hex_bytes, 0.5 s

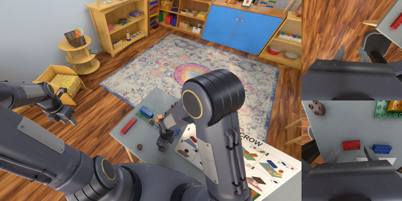R 76 716 263, 0 100 0, 52 0 86, 77. L -414 581 322, 0 100 0, 98 0 -19, 45. Base. Camera 768, 0 78 62, 100 0 0

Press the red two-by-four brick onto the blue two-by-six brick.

8017EC8C08008008004C1800800800800800800985800800800
